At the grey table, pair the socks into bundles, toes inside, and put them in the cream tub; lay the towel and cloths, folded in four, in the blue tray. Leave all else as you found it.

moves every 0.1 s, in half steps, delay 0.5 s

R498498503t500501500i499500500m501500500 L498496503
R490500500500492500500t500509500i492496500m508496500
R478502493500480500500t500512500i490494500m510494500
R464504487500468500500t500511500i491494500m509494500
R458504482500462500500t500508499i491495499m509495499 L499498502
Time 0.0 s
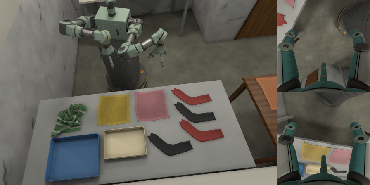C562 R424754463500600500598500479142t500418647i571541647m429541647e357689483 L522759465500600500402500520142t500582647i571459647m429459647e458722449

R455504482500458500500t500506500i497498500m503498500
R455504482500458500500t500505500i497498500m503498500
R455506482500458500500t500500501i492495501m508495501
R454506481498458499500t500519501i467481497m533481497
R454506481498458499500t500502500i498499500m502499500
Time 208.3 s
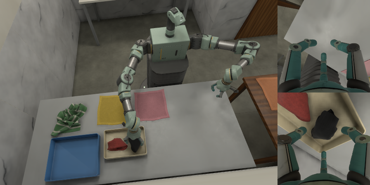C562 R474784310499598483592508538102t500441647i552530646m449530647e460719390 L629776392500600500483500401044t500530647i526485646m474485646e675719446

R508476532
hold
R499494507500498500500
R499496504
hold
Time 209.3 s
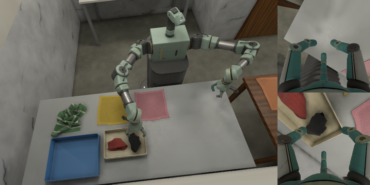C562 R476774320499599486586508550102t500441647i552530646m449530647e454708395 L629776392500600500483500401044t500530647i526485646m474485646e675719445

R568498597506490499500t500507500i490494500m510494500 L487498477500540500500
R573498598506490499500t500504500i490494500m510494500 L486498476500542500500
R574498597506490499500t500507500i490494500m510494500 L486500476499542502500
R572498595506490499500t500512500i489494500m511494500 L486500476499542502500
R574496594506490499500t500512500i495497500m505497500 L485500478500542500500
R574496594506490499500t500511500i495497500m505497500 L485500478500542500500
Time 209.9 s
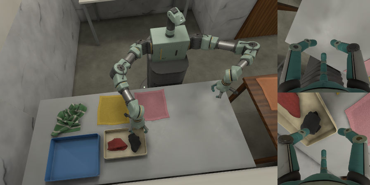C562 R483774329499599488585507552081t500451647i541524647m458524647e450704398 L628776390500600501471501404044t500530647i526485646m474485646e674718443

R575498592506490499500m503498500 L482500478500542500500
R575498590506490499500t500503499i495497499m505497499 L482500478500540500500
R576498588507490501500t500509497i487493495m513492495 L482500478500540500500
R575498585507490501500t500501500i499500500m501500500 L480502477500542500500
R575498585507492501500 L479502478499542502500
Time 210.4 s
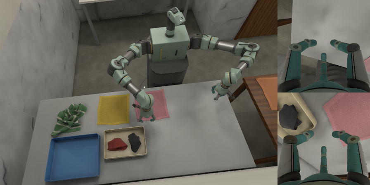C562 R498775347500600491581506558052t500465647i529517647m471517647e449700401 L626776385500600501445500417044t500530647i526485646m474485646e671717438

R577498584506492499500m494504502 L478502480499542502500
R578498582506490499500 L478502480500542500500
R576498581506490499500 L478502480498542499500
R576498578506490499500i501500500 L478502480498542499500
R577498576506490499500e567490487 L478502480500542500500
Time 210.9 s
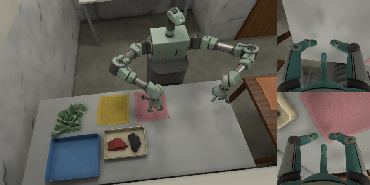C562 R513774364500600495577504564035t500473646i521512645m479512645e454697400 L622777380500600501424501435044t500530647i526485646m474485646e667716433

R577498574506490499500 L476502481500540500500
R578498572 L476502481500542500500
R578500572503494500500 L474504482500542500500
R579504570 L472504480500544500500
R578506569500496500500 L471506482500544500500
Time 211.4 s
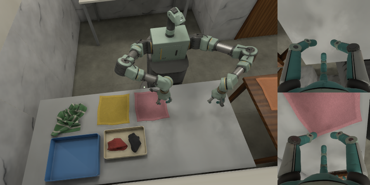C562 R528774379500600498573501568043t500470647i525515647m474515646e464695397 L618778376500600500409500459044t500530647i526485646m474485646e663715429

R579508568500496500500 L469506481499544502500
R579512565500496500500 L469508481499544502500
R582514565501496498500 L468508482500544500500
R580516563501496498500 L468510482500544500500
R581518562501496498500 L465512483500544500500
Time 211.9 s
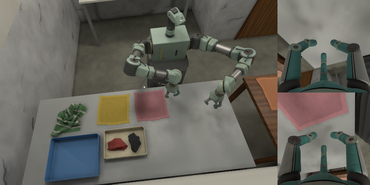C562 R544775393500600500570500572044t500470647i526515647m474515646e479693395 L614779372500600501401500487044t500530647i526485646m474485646e659714424

R580520560498496499500 L465512483500544500500
R582522560498496499500 L462514483500544500500
R581524559498496499500 L462514483500544500500
R582526557500496500500 L461514485500544500500
R582526555501496498500 L461514482500544500500
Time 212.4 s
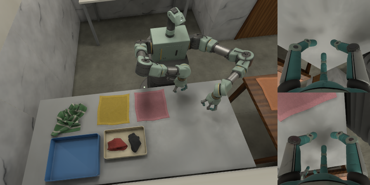C562 R560778405500600500568500574044t500470647i526515647m474515646e497695395 L608781368500600500401500517044t500530647i526485646m474485646e654715419

R582526555501496498500 L460514483499544502500
R578524549501496498500 L461514485499542502500
R557518537 L472510490500530500500
L481504495
R510502510498498499500 L490500500
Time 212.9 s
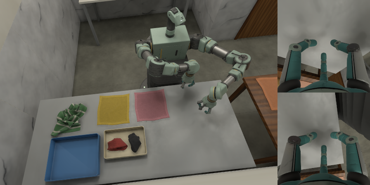C562 R576783416499600500566501575044t500470647i526515647m474515646e516698397 L601784364500600501411500545044t500530647i526485646m474485646e648716414

hold
hold
R499498502
B500499500
B500493500
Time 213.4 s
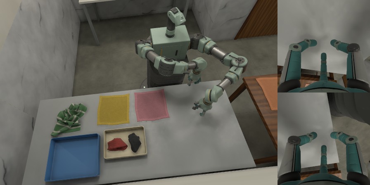C562 R589787423500600501564500577044t500470647i526515647m474515646e528702401 L596787362500600501423500564044t500530647i526485646m474485646e644716411

B500481500
B500467500
B500455501
B500445501
B500439500
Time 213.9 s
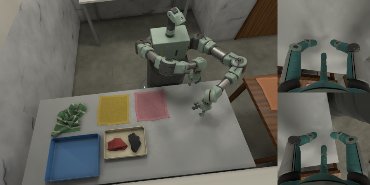C562 R589787423500600500564500577044t500470647i526515647m474515646e527702401 L595787362500600501423500564044t500530647i526485646m474485646e643716411

B500437500
B500439501
B500443501
B500451500
B500461500
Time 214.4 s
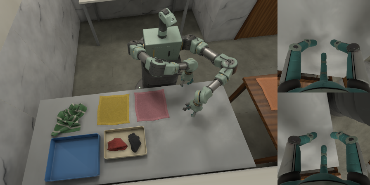C562 R566787421500600500564500577044t500470647i526515647m474515646e502702398 L573787360500600501423500564044t500530647i526485646m474485646e618716408

B500473500
L506498502499500502500 B500486500
hold
hold
hold
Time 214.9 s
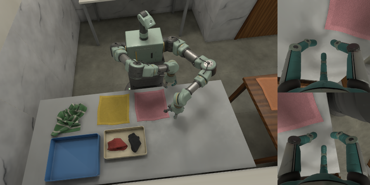C562 R536787419500600500563500577044t500470647i526515647m474515646e474702396 L543787357500600501423500564044t500530647i526485646m474485646e590716406

hold
hold
hold
hold
hold
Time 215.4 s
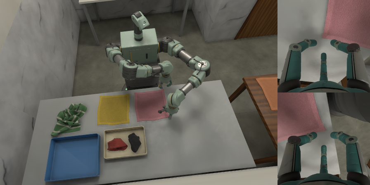C562 R532787418500600500563500577044t500470647i526515647m474515646e471702396 L539787356500600500423500563044t500530647i526485646m474485646e587717406

hold
hold
hold
R494518501 L495518503
R494540501499500502500 L493540505502500501500
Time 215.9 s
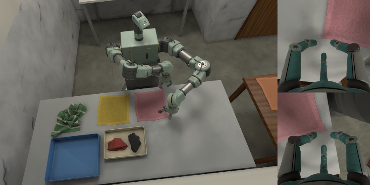C562 R532787418500600500564500577044t500470647i526515647m474515646e471702396 L538787356500600500423500564044t500530647i526485646m474485646e587717406

R493556502498500503500 L492556507
R494558501496500502500 L492560507502500504500
R494552501496502502500 L493552505502502504500
R494546501 L493546505
R495540503 L495538503
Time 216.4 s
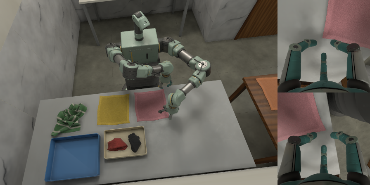C562 R532788418500600500564500577044t500470647i526515647m474515646e471703395 L538788356500600500423500564044t500530647i526485646m474485646e587718406

R496534502499500502500 L496534502
R496528502 L499528502
R499522502 L499522502
L499512502
hold
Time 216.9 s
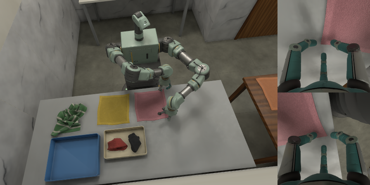C562 R531799418498600498564503577044t500470647i526515647m474515646e474709394 L537799357498600502423497564044t500530647i526485646m474485646e587725404

hold
R497502500t500504500i496498500m503498500 L498504503t500496500i497502500m503502500
R496500499t500505500i495497500m504497500 L496504505
R494500498t500505500 L493504505t500496500i497502500m503502500
R494502495t500505500i495497500m504497500 L495504506t500496500i497502500m503502500
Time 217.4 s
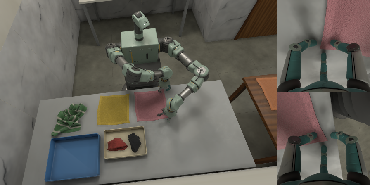C562 R531804418498600498564503577044t500470647i526515647m474515646e476712394 L537804357497600502423497564043t500529646i526485646m474485646e587727404

Rt500505500i495497500m504498500 L495504506t500496500i497502500m503502500
R494502498t500505500i495497500m504498500 L495504506t500496500i497502500m503502500
R494502498t500505500i495497500m504498500 L493504505t500496500i497502500m503502500
R494502498t500505500i495497500m504498500 Lt500496500i497502500m503502500
R494502498t500500499i495497500m504498500 L493504505i497502500m503502500
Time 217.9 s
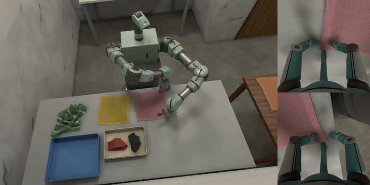C562 R530804417497600497564504577035t500474647i521512647m478513646e475712394 L537804358497600502423496564037t500526646i523486646m477487646e587728404

R494502498t500499500i495497500m504497500 Lt500497500i497502500m504502500
R494502498i495497500m504497500 L495504506t500502501i497502501
R494502495i495497500m504497500 L495504506i497502501m504502501
R494502495i495497500m505498500 L495504506i496502500m504502500
R492502494i495497500m505498500 L494504508i496503500m504502500
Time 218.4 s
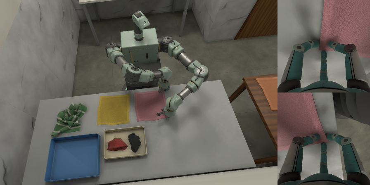C562 R529804416497600497564504577022t500480647i515508647m483510647e474712394 L536804358497600502423496564027t500521646i519489646m481489646e587728404

R491502495i495497500m505497500 L492504507i495503500m504503500
R491502495i494496499m505497499 L492504507i496503500m504503500
Ri494496499m506497499 Li496503500m504503500
Ri494496499m506497499 L495504506i496503500m504503500
Rm507497499 Li496503500m504503500
